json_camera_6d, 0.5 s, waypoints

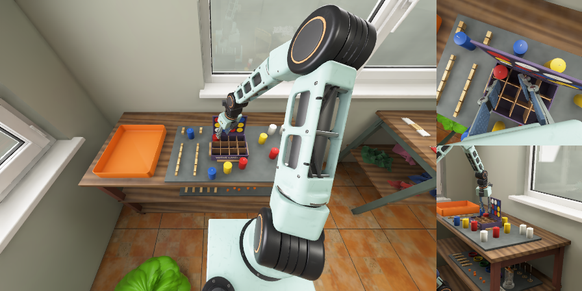R 27 -70 830, -18 39 90, 81 -47 36, 50. Base. Head 0 52. Camera 736, 0 -62 -78
{"arm": {"position": [0.027, -0.070, 0.830], "rotation": [-0.563, -0.793, 0.233, 0.807, -0.466, 0.362], "gripper": 0.050}, "base": [0.000, 0.000, 0.000], "head": [0.000, 0.900]}

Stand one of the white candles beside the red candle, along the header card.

{"arm": {"position": [0.169, -0.074, 0.828], "rotation": [-0.562, -0.792, 0.238, 0.807, -0.462, 0.367], "gripper": 0.055}, "base": [0.000, 0.000, 0.000], "head": [0.000, 0.900]}
